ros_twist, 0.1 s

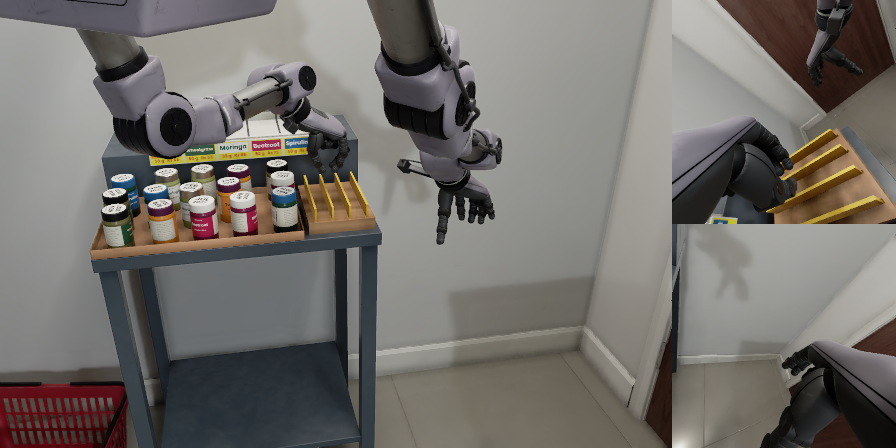R 620 -65 809, 0 0 -100, 100 0 0, 96, tips 15 -12 123, 26 105 124, 5 106 125, -16 106 122, -40 102 103. L 566 206 897, 15 12 -98, -83 56 -6, 10, tips 16 -35 123, 22 -60 125, 5 -60 124, -11 -40 65, -27 -38 59. Base. Camera -381 -512 1365, 72 53 -45, 59 -81 -2

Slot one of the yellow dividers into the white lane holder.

right_twist: {linear: {x: 0.000, y: 0.000, z: 0.000}, angular: {x: 0.00, y: 0.00, z: 0.00}}
right_gripper: {position: 0.096}
right_thumb: {thumb_x: 0.000, thumb_y: 0.000, thumb_z: 0.000}
right_index: {index_x: 0.000, index_y: 0.000, index_z: 0.000}
right_middle: {middle_x: 0.000, middle_y: 0.000, middle_z: 0.000}
right_ring: {ring_x: 0.000, ring_y: 0.000, ring_z: 0.000}
right_little: {little_x: 0.000, little_y: 0.000, little_z: 0.000}
left_twist: {linear: {x: 0.069, y: -0.085, z: -0.055}, angular: {x: 0.08, y: -0.11, z: -0.40}}
left_gripper: {position: 0.016}
left_thumb: {thumb_x: 0.000, thumb_y: 0.000, thumb_z: 0.000}
left_index: {index_x: 0.000, index_y: 0.000, index_z: 0.000}
left_middle: {middle_x: 0.000, middle_y: 0.000, middle_z: 0.000}
left_ring: {ring_x: 0.000, ring_y: 0.000, ring_z: 0.000}
left_little: {little_x: 0.000, little_y: 0.000, little_z: 0.000}
cmd_vel: {linear: {x: 0.000, y: 0.000}, angular: {z: 0.00}}
